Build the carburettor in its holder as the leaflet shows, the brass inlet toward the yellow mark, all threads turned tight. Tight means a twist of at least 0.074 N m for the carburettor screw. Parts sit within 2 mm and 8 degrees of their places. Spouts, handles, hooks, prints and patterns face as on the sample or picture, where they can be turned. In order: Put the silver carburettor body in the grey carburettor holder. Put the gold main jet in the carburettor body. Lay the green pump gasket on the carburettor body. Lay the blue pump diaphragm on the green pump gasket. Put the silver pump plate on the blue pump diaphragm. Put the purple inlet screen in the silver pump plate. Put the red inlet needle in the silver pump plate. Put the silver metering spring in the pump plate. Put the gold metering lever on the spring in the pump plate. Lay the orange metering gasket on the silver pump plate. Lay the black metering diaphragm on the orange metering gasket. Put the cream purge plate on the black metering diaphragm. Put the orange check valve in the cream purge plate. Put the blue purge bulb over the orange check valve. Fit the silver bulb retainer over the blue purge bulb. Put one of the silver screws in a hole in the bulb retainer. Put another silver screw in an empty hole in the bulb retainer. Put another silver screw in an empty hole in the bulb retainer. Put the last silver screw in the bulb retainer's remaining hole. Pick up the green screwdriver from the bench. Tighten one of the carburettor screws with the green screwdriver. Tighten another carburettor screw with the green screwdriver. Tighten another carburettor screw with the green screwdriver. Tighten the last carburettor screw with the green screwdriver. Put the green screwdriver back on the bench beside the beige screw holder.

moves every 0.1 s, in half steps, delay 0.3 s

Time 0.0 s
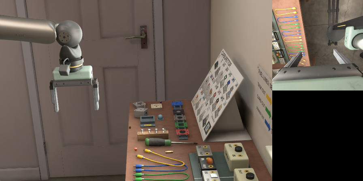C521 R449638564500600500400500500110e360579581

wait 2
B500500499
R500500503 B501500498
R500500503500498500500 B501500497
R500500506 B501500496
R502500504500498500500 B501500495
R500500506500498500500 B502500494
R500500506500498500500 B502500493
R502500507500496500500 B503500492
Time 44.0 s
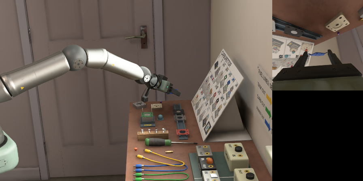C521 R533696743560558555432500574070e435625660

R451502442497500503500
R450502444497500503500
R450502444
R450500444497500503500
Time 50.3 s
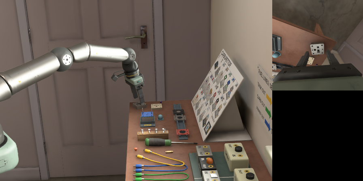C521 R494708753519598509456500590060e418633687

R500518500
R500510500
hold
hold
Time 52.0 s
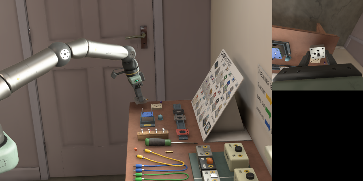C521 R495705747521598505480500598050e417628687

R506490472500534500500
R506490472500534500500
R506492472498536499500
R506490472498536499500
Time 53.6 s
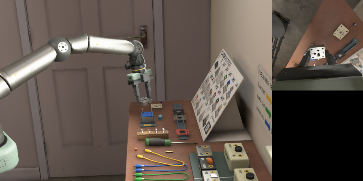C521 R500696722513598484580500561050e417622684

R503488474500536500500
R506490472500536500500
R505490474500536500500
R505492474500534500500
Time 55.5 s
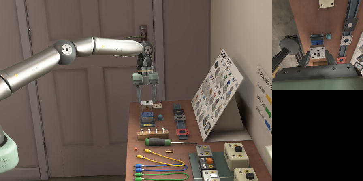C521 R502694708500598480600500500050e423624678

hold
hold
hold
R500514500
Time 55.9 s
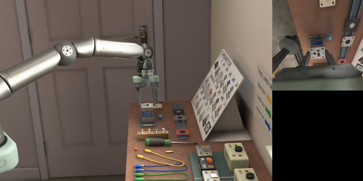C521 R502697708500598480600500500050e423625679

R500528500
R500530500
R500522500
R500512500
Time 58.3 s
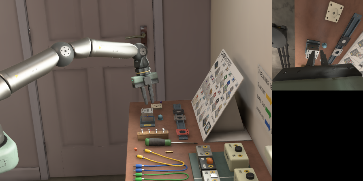C521 R506698717518596478592491537017e420627683

R517506547492450487500
R517508547492450487500
R517508547495450485500
R515506546495450485500
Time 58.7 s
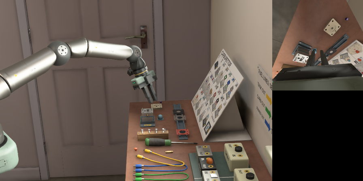C521 R510700725534592482573486567017e416627687

R515508546494450487500
R515508546492450487500
R515508546492450487500
R515508548494450487500
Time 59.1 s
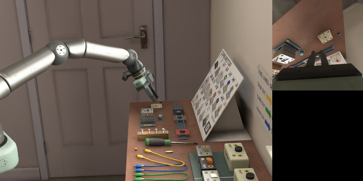C521 R514702737550586495536484592017e414627689

R515506546495450485500
R513506547495450485500
R512508549494450487500
R513510547494450487500
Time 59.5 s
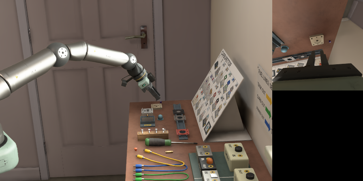C521 R517703746557582509501488599017e415629689

R510508542494454487500
R507508534495462490500
R504516525496474494500
R503522514499486497500
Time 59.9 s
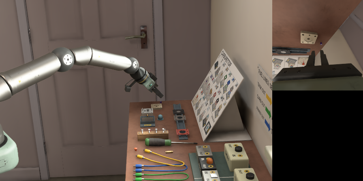C521 R520705758557576530458495591017e419633686

R502514507501494498500
hold
hold
hold
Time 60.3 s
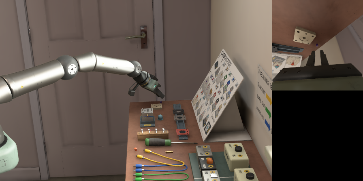C521 R521709763555575538443500583017e423641683

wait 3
R498514499
R498526499
R498528499
R500520500
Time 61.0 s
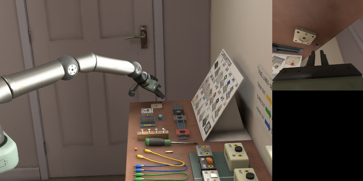C521 R521709763555574538443500582017e423641683

R500510500
hold
hold
hold
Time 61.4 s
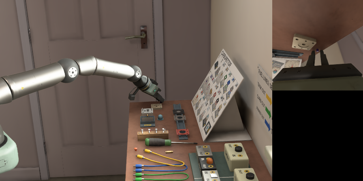C521 R521714763555574538443500582017e423645683

R500500500500500500490
hold
hold
hold
R500500500500500500497
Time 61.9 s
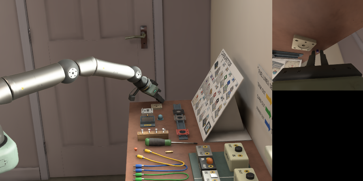C521 R521714763555574538443500582016e423645683

hold
hold
R499484497
R496466492500502500500
R488456468500510500500
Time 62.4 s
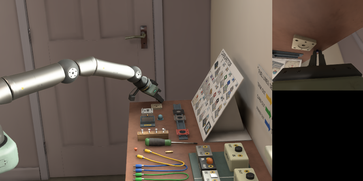C521 R521714763555574538443500582007e423645683

R479462441500520500500
R473468422500526500500
R469478410497528501500
R468480406497530501500
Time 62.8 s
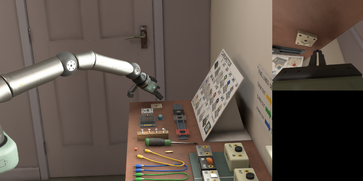C521 R520709760556574536446500584007e422634683

R469478404500532500500
R468480406500530500500
R466482405500530500500
R467482408497530501500
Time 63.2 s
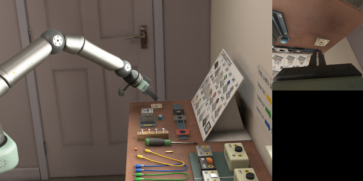C521 R513702740562574524465500594007e410612686

R468482412497530501500
R474486429498524499500
R481490453500516500500
R492496476500510500500
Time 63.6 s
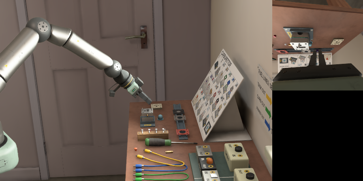C521 R506698719566574509487499599007e398601688

hold
hold
R500500500
hold
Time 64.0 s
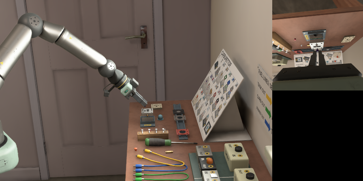C521 R501695708567574500501499600007e391598690

hold
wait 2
R500510500
R500520500
R500522500
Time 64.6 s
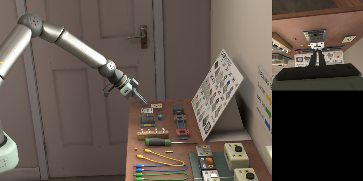C521 R501695708567574500501499600007e391598690

R500518500
R500514500
R500512500
hold
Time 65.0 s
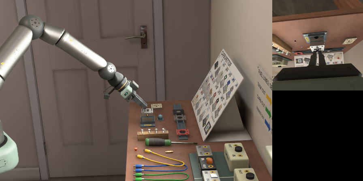C521 R501699708567574500501499600007e392600691

hold
R500504500
R500502500
hold
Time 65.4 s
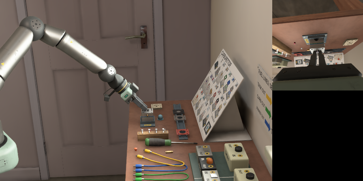C521 R501701708567574500501499600007e392602692

hold
R500502500499500502508
hold
hold
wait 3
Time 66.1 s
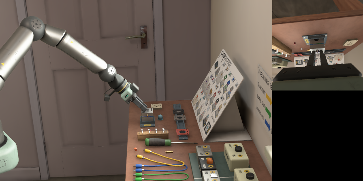C521 R501701708567575500501500600015e393602692

R500494500501500504500
R500488500500500511500
R501492498500500519500
R500500500499500527500
R502502501501500532500
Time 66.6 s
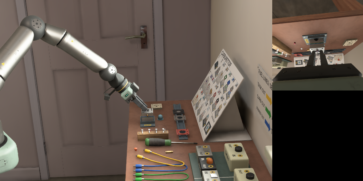C521 R501700708565576500501500600015e393601691

R502500501500500534500
R501498498500500534500
R500500500500500534500
R500500500500500534500
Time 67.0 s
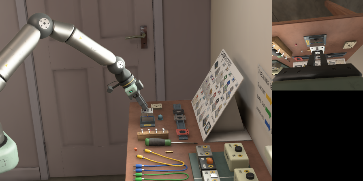C521 R501700708547588500501500600015e403597681

R500500500500500534500
R498500499501500532500
R500498500502500530500
R499498502501500526500
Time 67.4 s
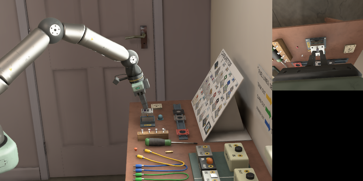C521 R501699708523597499501500600015e414600673

R500500500500500517500
hold
R498500499
R498500499500500500500
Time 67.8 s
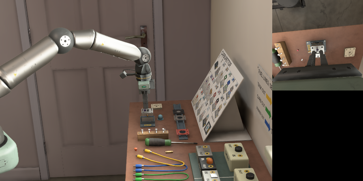C521 R501699708502600500501500600015e424610669

R500500500
R502500501500500500485
hold
hold
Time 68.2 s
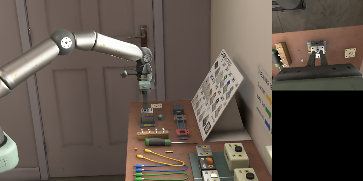C521 R501699708500600500501500600015e425611669

hold
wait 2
R500510500
R500522500
R500526500
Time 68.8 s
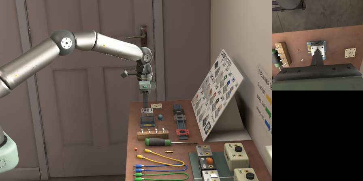C521 R501699708500600500501500600000e425611669

R498524499
R498532499
R500536500
R500532500
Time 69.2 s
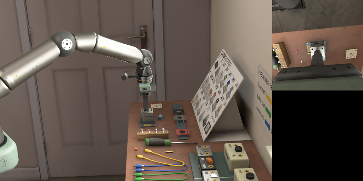C521 R501702708501600500501500600000e425613669

hold
hold
R500518500
R501498498
R501466492
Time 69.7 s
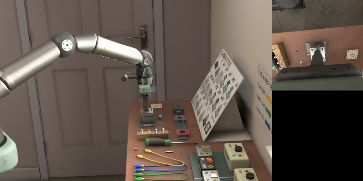C521 R501703708500600500501500600000e426614669

R501436479500500500516
R506450453
R510486429
R510516419
